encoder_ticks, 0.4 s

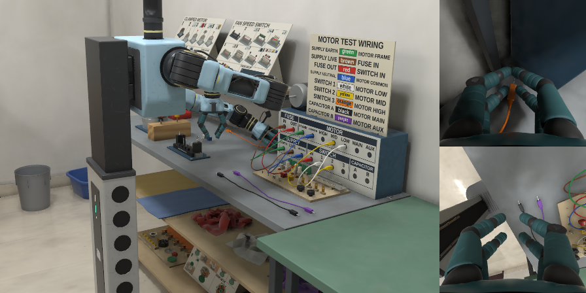R joints 72 12 -87 119 74 -98 126, 280 33 960, -1 0 -100, 93 -36 0, 20, tips 18 -18 131, 19 18 131, -19 18 131, -19 -18 131. L joints 43 30 -54 51 116 -30 15, 673 171 841, 62 -61 -50, -70 -71 0, 0, tips 18 4 131, 19 -9 130, -19 -13 132, -19 12 132. Torso joints 745. Base. Camera -537 -1624 1437, 44 86 -27, 89 -45 1
2866,2187,1057,3400,2891,937,3483,20,18,-18,131,19,18,131,-19,18,131,-19,-18,131,2542,2384,1431,2623,3366,1710,2223,0,18,4,131,19,-9,130,-19,-13,132,-19,12,132,745,0,0,2048

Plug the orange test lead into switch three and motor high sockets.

2876,2222,1072,3357,2900,948,3405,20,18,-18,131,19,19,131,-19,19,131,-19,-18,131,2519,2445,1409,2724,3352,1708,2261,0,18,2,130,19,-5,129,-19,-5,130,-19,5,129,745,0,0,2048
